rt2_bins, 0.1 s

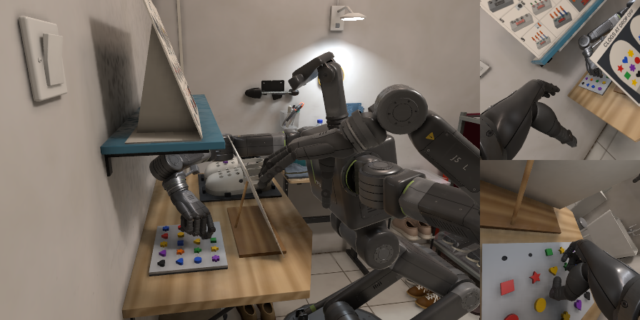R 524 61 30, 6 8 -99, -69 73 1, 21, tips 17 21 107, 17 72 108, 6 43 74, -10 41 66, -21 39 59. L 354 363 279, 24 -14 -96, -83 48 -28, 96, tips 15 12 123, 21 -106 124, 4 -106 125, -13 -107 122, -28 -104 102. Base. Camera 569 913 514, -19 -94 -29, -98 20 -1

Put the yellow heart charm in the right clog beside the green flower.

0 128 128 124 129 129 129 201 128 129 128 128 126 128 128 128 128 128 128 128 128 128 128 128 128 128 128 128 128 0 128 128 128 128 128 128 128 128 128 128 128 128 128 128 128 128 128 128
